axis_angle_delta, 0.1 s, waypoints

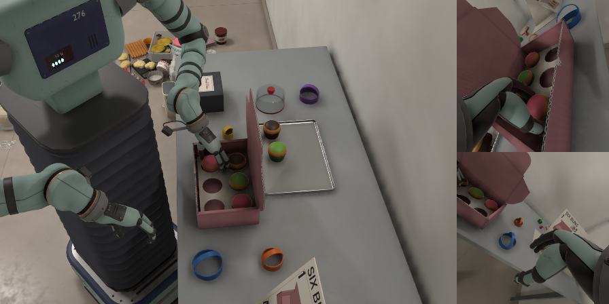R 435 -149 1011, 6 5 -100, 80 60 7, 55, tips 13 5 105, 18 73 106, 3 73 106. L 310 192 859, 0 0 -100, -99 -13 0, 60, tips 13 -3 105, 18 -75 105, 3 -75 105. Base. Camera 969 -377 1880, -48 46 -75, 71 71 -2

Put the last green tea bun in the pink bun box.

right position: 0.0 0.0 0.0; gripper: 5.5; thumb: 0.0 0.1 0.0; index: 0.0 0.0 0.0; middle: 0.0 0.0 0.0
left position: 0.0 0.0 0.0; gripper: 6.0; thumb: 0.0 -0.1 0.0; index: 0.0 0.0 0.0; middle: 0.0 0.1 0.0
base: 0.0 0.0 0.0
